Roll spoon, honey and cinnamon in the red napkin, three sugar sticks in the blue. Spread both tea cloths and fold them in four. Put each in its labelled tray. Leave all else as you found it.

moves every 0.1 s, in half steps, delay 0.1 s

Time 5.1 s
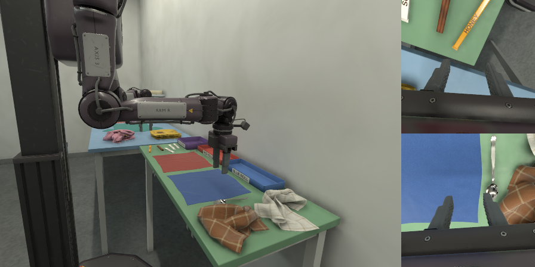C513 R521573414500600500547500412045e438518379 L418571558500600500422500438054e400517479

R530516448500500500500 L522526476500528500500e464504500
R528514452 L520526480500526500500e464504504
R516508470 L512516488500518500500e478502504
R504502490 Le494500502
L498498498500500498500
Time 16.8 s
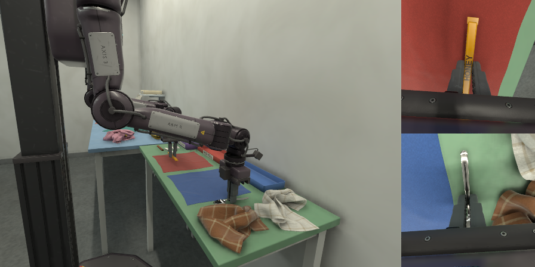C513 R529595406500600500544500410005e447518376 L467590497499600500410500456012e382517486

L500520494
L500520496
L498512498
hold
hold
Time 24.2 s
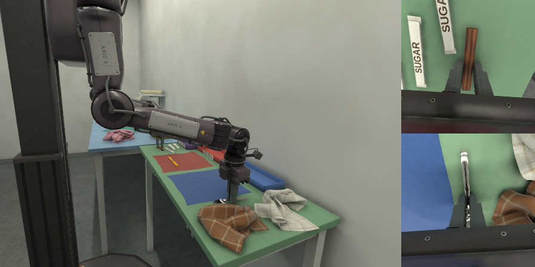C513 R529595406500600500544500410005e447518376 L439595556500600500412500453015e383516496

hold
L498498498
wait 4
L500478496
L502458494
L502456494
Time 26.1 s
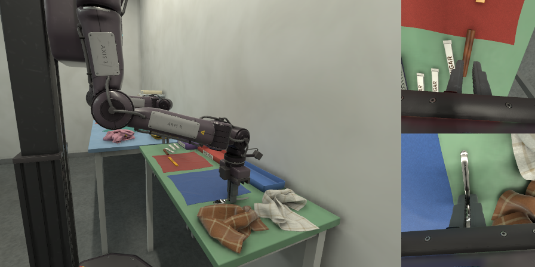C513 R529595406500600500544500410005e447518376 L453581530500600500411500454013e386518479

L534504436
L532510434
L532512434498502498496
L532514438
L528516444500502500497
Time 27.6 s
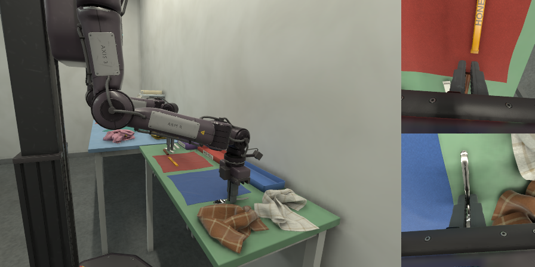C513 R529595406500600500544500410005e447518376 L459586519500600500410500456022e383518482

L466500552500500500508
L466502552
L468500548
L480498530
hold
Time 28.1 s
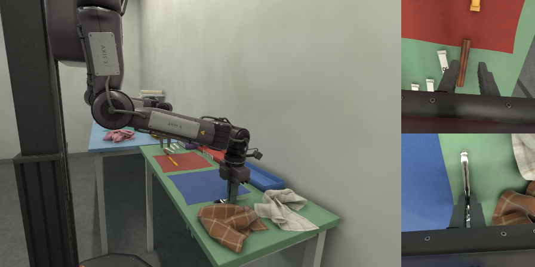C513 R529595406500600500544500410005e447518376 L451586531500600500410500456030e383518483

hold
hold
L502514504500504500500
L504528510500506500497
L504528512500506500500
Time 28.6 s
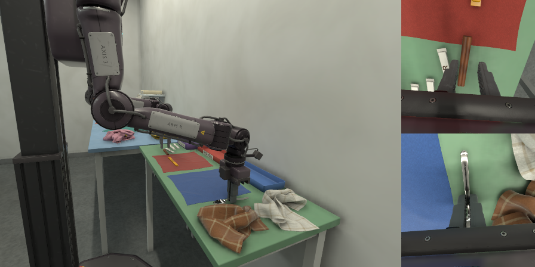C513 R529595406500600500544500410005e447518376 L451589533500600500409500458030e382517487

L502524506500506498500
L500520502
L496516500
L498512498
L500508498
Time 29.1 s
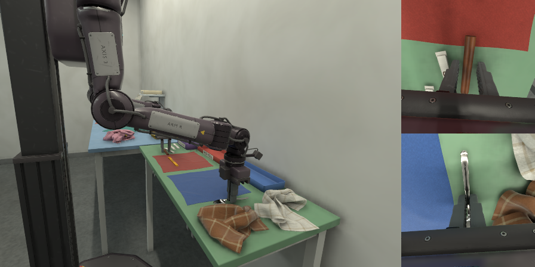C513 R529595406500600500544500410005e447518376 L452595534500600500408500460027e381516492

L500504498
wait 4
L498498500500500500497
hold
hold
L498500498500500500497
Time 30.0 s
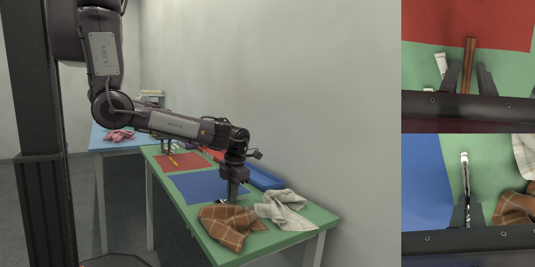C513 R529595406500600500544500410005e447518376 L452596534500600500408500460024e381516492

hold
L498498498500500500497
hold
L500500500500500500497
hold
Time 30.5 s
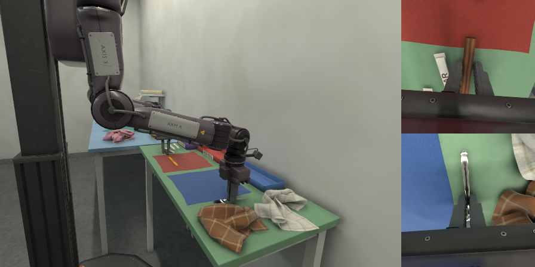C513 R529595406500600500544500410005e447518376 L452596534500600500408500460015e381516492

L498498500500500500497
hold
L498498498502500500497
L500498498502502500497
L500498500500500500497
L498500500500500500497
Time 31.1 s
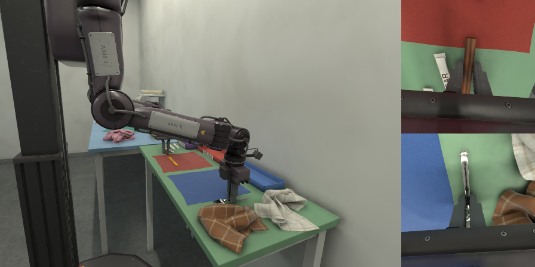C513 R529595406500600500544500410005e447518376 L452596534500600500408500461015e381516493

L498500498500500500497
L498498498500500500497
L500492498500500500497
L500478498500500500497
L502472494500500500497
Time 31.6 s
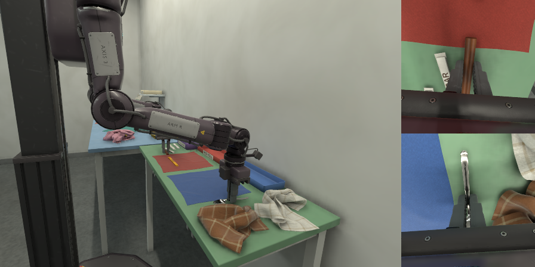C513 R529595406500600500544500410005e447518376 L452594534500600500408500461015e381517491

L502476490500500500497
L506484486500500500497
L512492478500498500497
L518496464500498500497
L524496450500498500497
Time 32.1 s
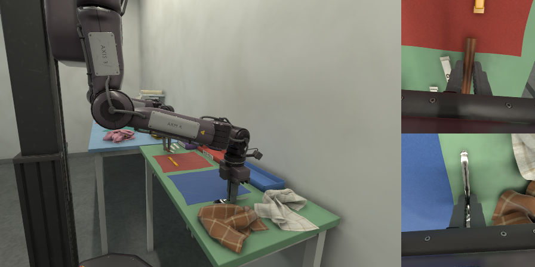C513 R529595406500600500544500410005e447518376 L455590528500600500408500460015e382517488

L528498440500496500497
L532498434500496500497
L532498434500498498497
L532498438500498498497
L526498446500498500497
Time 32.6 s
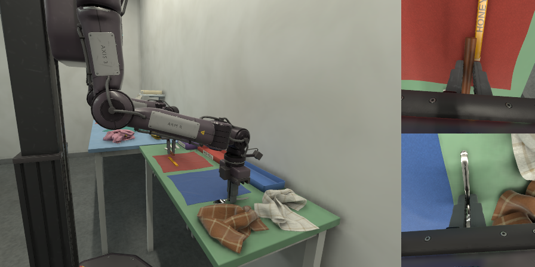C513 R529595406500600500544500410005e447518376 L464590511500600500410500457015e383517486

L522498456500498500497
L514500468
L508502478
L504506486
L504508490
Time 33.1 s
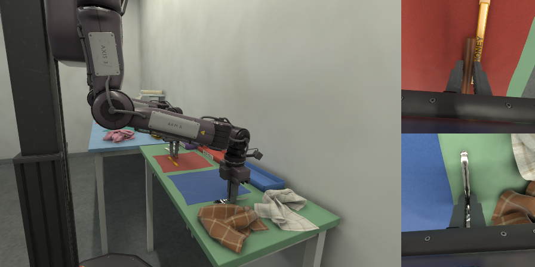C513 R529595406500600500544500410005e447518376 L468590503500600500410500456015e384518486

L502510492
L502512494
L500512496
hold
hold
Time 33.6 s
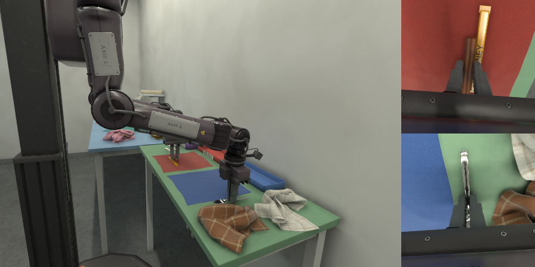C513 R529595406500600500544500410005e447518376 L469593502500600500410500456015e385517488

hold
L498498500500498500510
L498498500500498500508
hold
hold
hold
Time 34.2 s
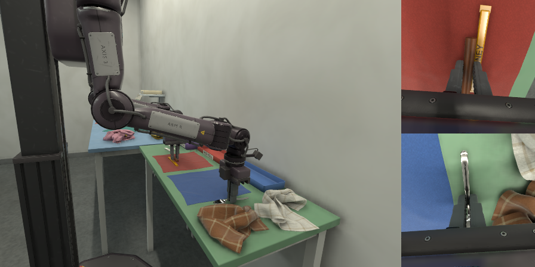C513 R529595406500600500544500410005e447518376 L469593502500600500410500456022e385517488

hold
hold
hold
R498478500 L498482500
R498458500 L498464502
R496456502 L496464502
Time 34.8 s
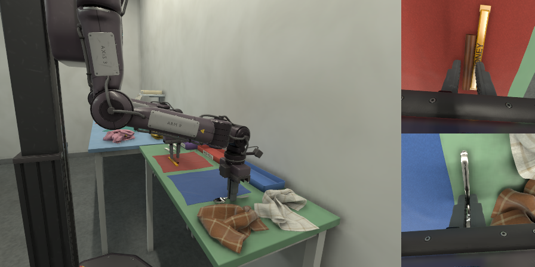C513 R529590406500600500544500410005e445518377 L469589502500600500410500456023e384518485

R496464504500498500500 L494470504500500500503
R494474510500486500500 L492476504
R488480516500474500500 L490482502500500500507
R480484526500468500500 L484486500
R474486534500468500500 L480486500500500500505
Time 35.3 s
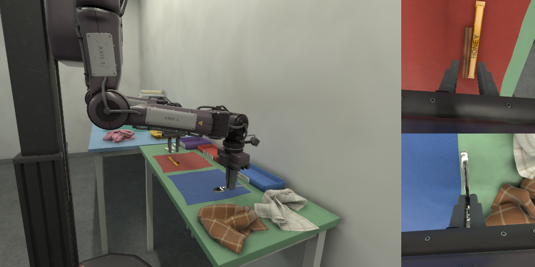C513 R527583410500600500558500419005e443518377 L466583503500600500410500456030e383518480

R466488544500468500500 L474488498
R460488552500468500500 L472490496500500500504
R454490560500466500500 L468492494
R448494566500468500500 L464494494500500500504
R442496572500468500500 L462496494
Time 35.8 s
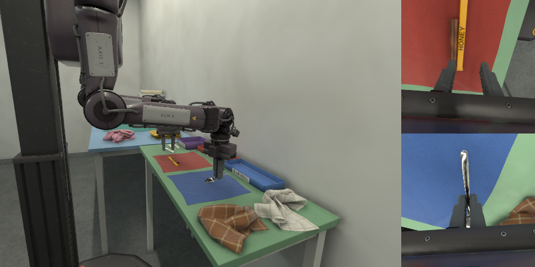C513 R515581425500600500581500441005e440518377 L458581502500600500410500456041e377517476

R444496572502470500500 L462496494
R466496546502482502500 L476498494
R488498516
hold
L500498500
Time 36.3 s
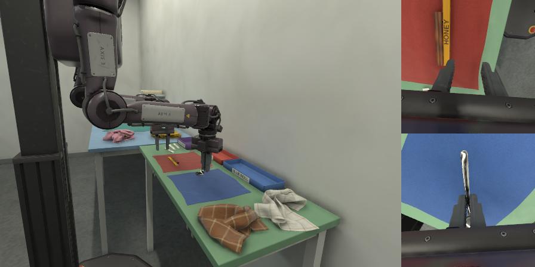C513 R507581436499600500588501453005e440518378 L453581501500600500410500456041e372516474

hold
B500501500
B500508500
B500521500
B500535500
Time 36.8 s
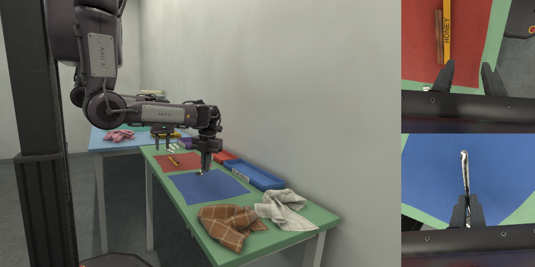C513 R506581438499600501588501453005e438518381 L452580503500600501410500456041e371516478

R494496508498500498500 B500546501
B500551501
B500550501
R500500496 B500544501
B500534500
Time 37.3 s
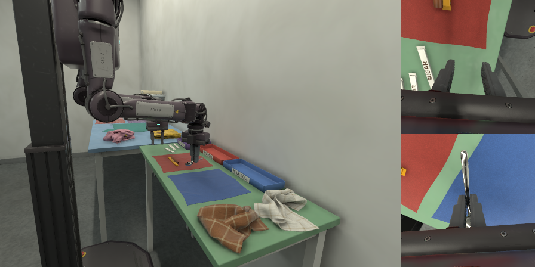C513 R494580464500600500588500453005e427518405 L439581529500600500411500455041e359516501

B500520500
hold
hold
hold
hold
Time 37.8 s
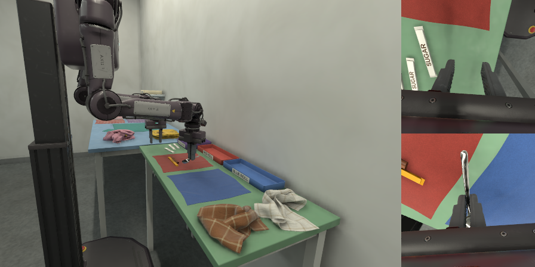C513 R492581466500600501588501453005e425518409 L438580532500600500411500455041e357516505

hold
hold
hold
hold
hold
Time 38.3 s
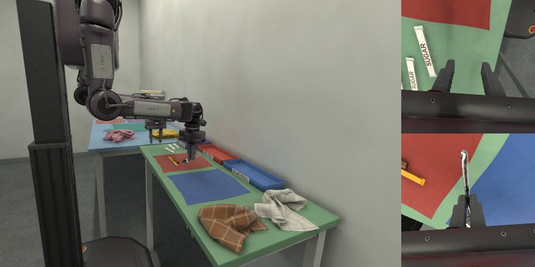C513 R492581467500600500589500453005e425518409 L437581533500600500411500455041e357516505

R490500510500486500500
R478500526500472500500
R474500532500468500500
R474500530500468500500
R476502528500468500500
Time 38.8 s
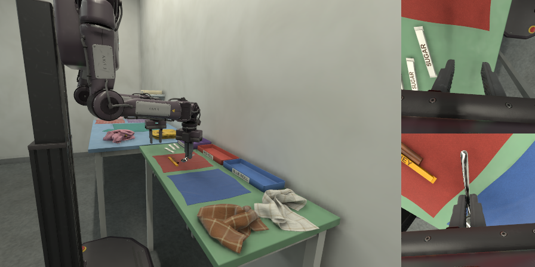C513 R487581474500600500597500475005e426518410 L438581533500600500411500455041e357516505

R476504528502468500500
R476504528502468500500
R476504528500468500500
R478506526500468500500
R478506526500468500500
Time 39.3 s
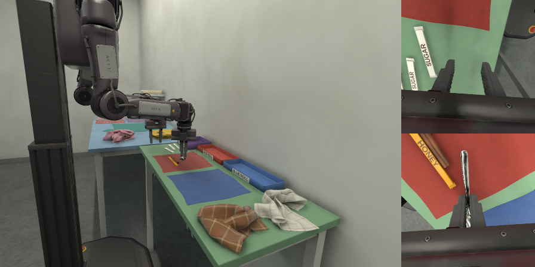C513 R481583481500600500600500506005e429518411 L438581533500600500411500455041e357516505

R478506526500468500500
R478506526500470500500
R478508526502470500500
R476510528502470500500
R476514528500478500500
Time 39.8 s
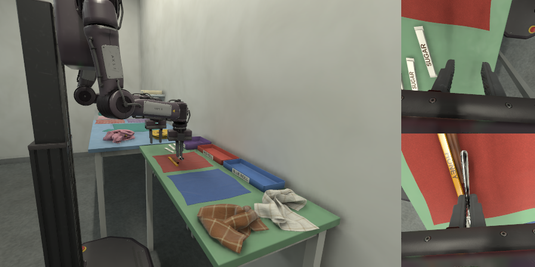C513 R475585489500600500594500535005e434517414 L438581533500600500411500455041e357516505

R474518528500486500500
R478520526500490500500
R484520520500492500500
R490516512
R496512502
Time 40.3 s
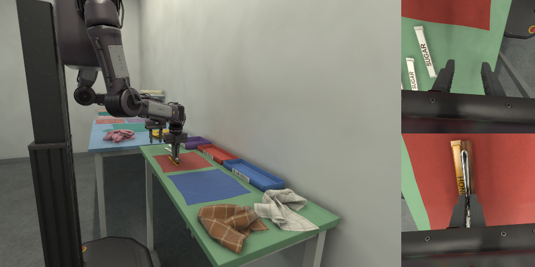C513 R470591496500600500590500544005e438517417 L438581533500600500411500455041e357516505

R500508498502500500500
R498506498
hold
R500500498
hold
hold
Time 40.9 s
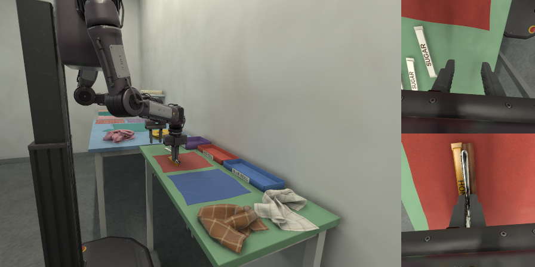C513 R470592496500600500590500544005e439517416 L438581533500600500411500455041e357516505

R498498498500500500511
hold
hold
hold
hold
hold
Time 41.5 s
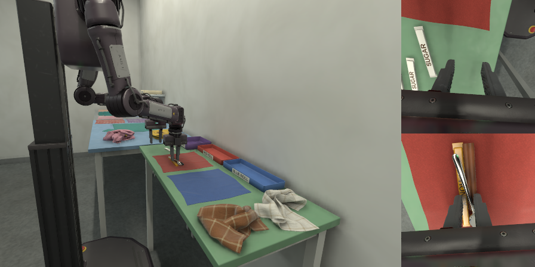C513 R470592496500600500590500544016e439517416 L438581533500600500411500455041e357516505

hold
hold
R500480496500500500503 L500500488500500500496
R500462494500500500506 L502502478
R498464490 L504504472
R496476486500500500508 L506506468
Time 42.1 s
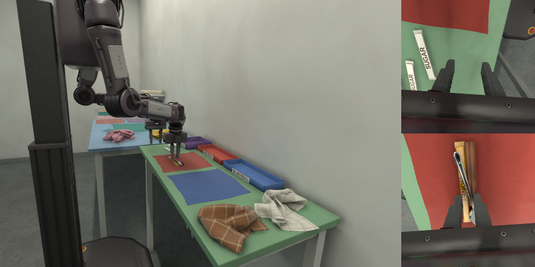C513 R470587495500600500590500544022e435517416 L438581530500600500411500455041e356516507

R494488478 L512510464500500500497
R490498468 L514512462
R486504454 L516516456500500498497
R480510440500500500504 L516522452
R474518426 L518524450500502500500
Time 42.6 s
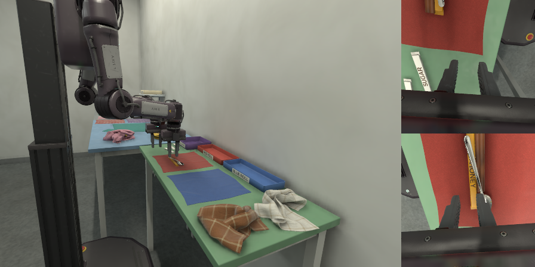C513 R468586486500600500590500544028e430518407 L442585519500600500411500455030e356516514

R474522424 L518524450
R484514452 L512516468
R494504484
L498500500500500500497
hold
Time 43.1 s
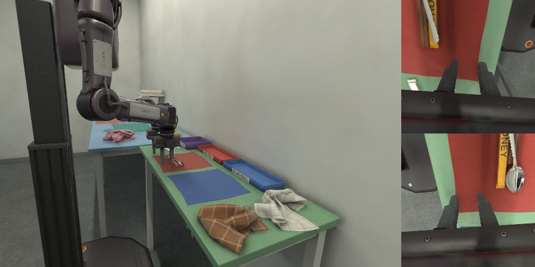C513 R463589474500600501590500544028e427517397 L445589511500600500410500456030e360516517

L498498500
hold
hold
hold
hold
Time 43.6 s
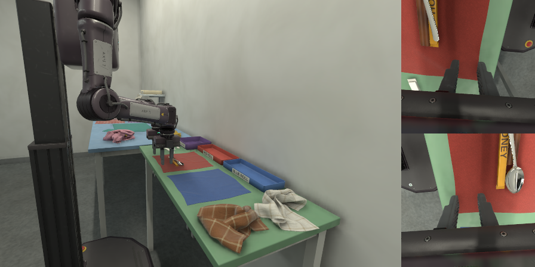C513 R463589474500600500590500544028e427517397 L445589511500600500410500456027e360516517

R498510500 L500510500
R496520498 L500518500
R496520496 L500520500
R496516498 L500516500
R498512498 L498512500
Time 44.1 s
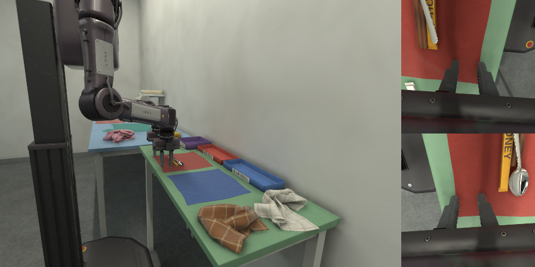C513 R463593474500600500590500544028e430517396 L446593511500600500410500456027e361516520

R498508498 L498508498
R500506500 L498506498
R500506500 L498506498
R498504498 L500504500
L500502500
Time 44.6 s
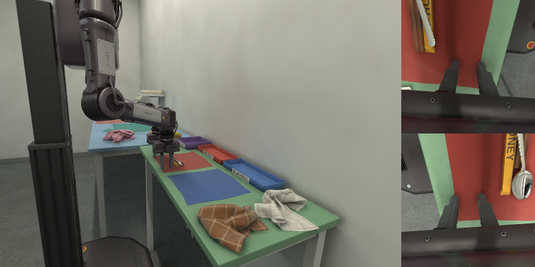C513 R463595474500600500590500544028e431517396 L445595511500600500410500456028e361516521

R498504498
hold
hold
R498504498500500500496 L500502500500500498497
R500504500500500500491 L502502502500500498492
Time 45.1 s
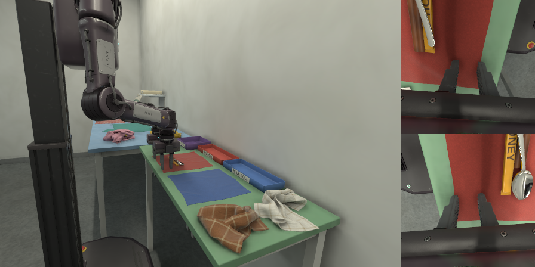C513 R463595474500600500590500544028e431517396 L446595511500600500410500456028e361516521

R502504500 L504502502500500500500
R504504500500500500490 L504502502500500500490
R504504500500500500490 L504502502500500500496
R502504500500500500493 L502502502500500500494
R502504500 L502502502
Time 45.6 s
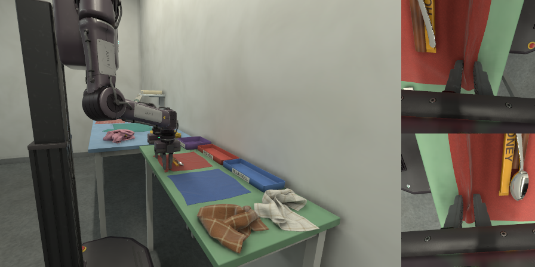C513 R464595474500600500590500544012e431517397 L447595512500600500410500456012e362516521

R502504500500500500497 L502502502500500500497
R504504500 L504502502
R504504500500500500497 L502502500500500500497
R504504500 L502502500
R504504500 L502502502
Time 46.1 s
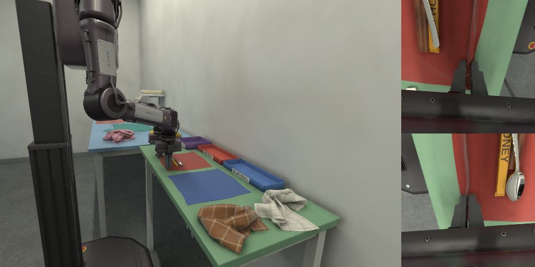C513 R465595475499600500590500544002e432517398 L448595512500600500410500456006e363517520

R504504500 L502502502
R502504500 L502502502
hold
hold
R500504498
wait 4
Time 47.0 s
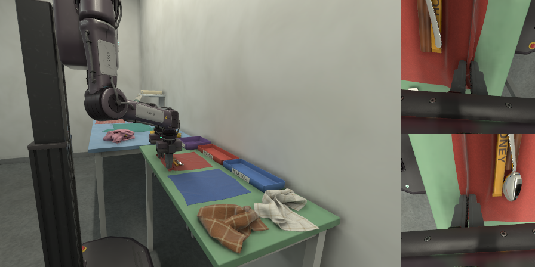C513 R466595475499600500590500544002e432517399 L448595512500600500410500456006e364517520

Re516498498
Re534496498
Re544494498
Re550490500
R498504500e554488502
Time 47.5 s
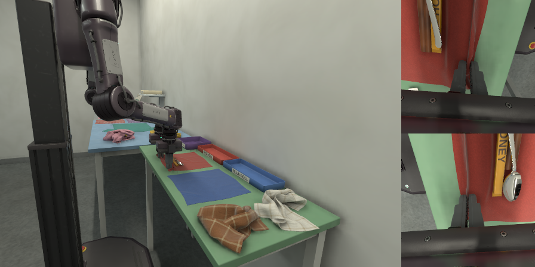C513 R466595475500600500590500544002e441516398 L448595512500600500410500456006e364517520

Re556484502
Re558482502
Re560478504
Re560476506
Re560474508
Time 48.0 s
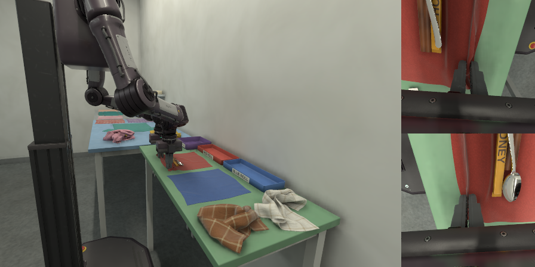C513 R466595475500600500590500544002e456510399 L448595513500600500410500456006e364517520

Re558472510
Re556468514
Re556466516
Re552464520
Re550464522
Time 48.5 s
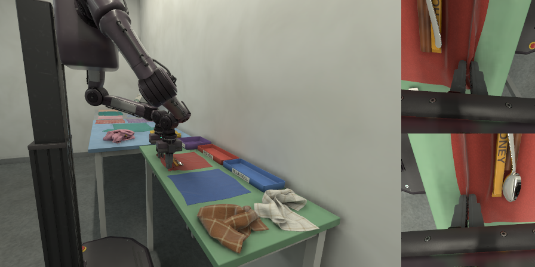C513 R466595475500600500590500544002e471502403 L448595513500600500410500456006e364517520

Re546462526
Re544460528
Re540458532
Re538458536
Re534456538
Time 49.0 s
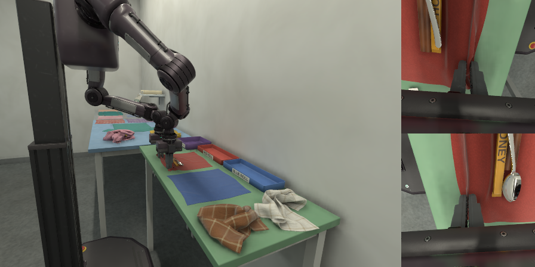C513 R466595475500600500590500544002e483490411 L448595513500600500410500456006e364517520

Re530456542
R498504498e526456546
R498502498e522458544 L498500500
R498496496498500502500e514470528 L500494500500500502500
R500488498498500504500 L500488500
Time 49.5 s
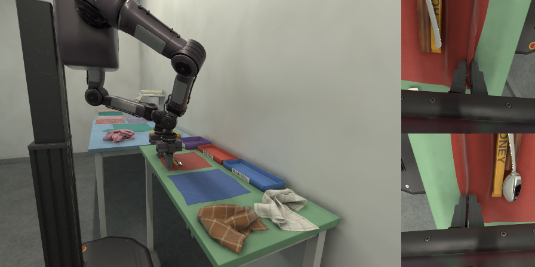C513 R466595475499600500590501543002e490479421 L448595513499600500410499456006e364517520

R500484500498498504500 L502482500498500504500
R504482500498498504500 L502482500
R504484502498500504500 L502484500498500504500
R506484504498500504500 L504484502498500504500
R508484504496500506500 L508484504498500506500
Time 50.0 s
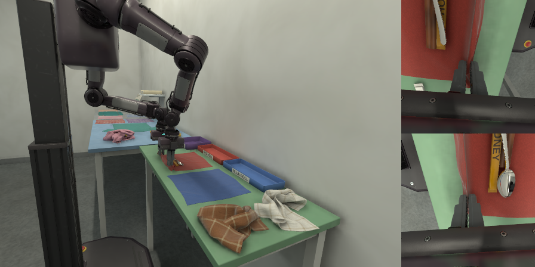C513 R467591476495600498590505544002e491477421 L450591513496600498410495456006e366518514

R510484504496500508500 L512484506496500508500
R514484506496500510500 L514484506496500510500
R516486508496500510500 L516484508496500510500
R518488508496500510500 L518488510496500510500
R518490510494500510500 L518492510496500510500
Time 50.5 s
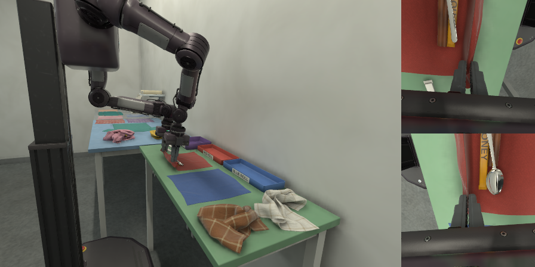C513 R472587478486599494589515544002e492475423 L454587515487599494411485457006e376518507

R520496510494500510500 L518496508496500510500
R518500510494500510500 L520498508494500510500
R518500510496500510500 L520500510494500510500
R520500510496500510500 L520500510496500510500
R522502508494500510500 L520502510496500510500
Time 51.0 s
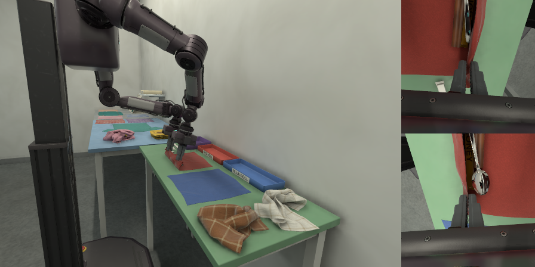C513 R478587481476596489587526542002e490475430 L460587518477597489413474458006e389517507

R520504508494500510500 L520502510496500510500
R518506510496500508500 L518504510496500510500
R518506508496500508500 L516508508496500508500
R516508508496500508500 L516510508496500506500
R516512508496500508500 L516512508496500508500
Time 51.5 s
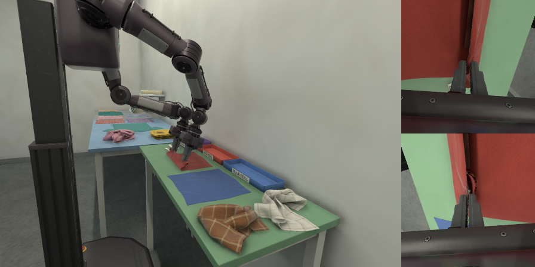C513 R484589484468593484584536541002e484477441 L465589521468593484416465459006e400514511

R514518504496500508500 L514514508496500508500
R514514506496500506500e426526576 L512514506498500506500
R510504506e446514550
Re478504518 L498500500500500500500
hold
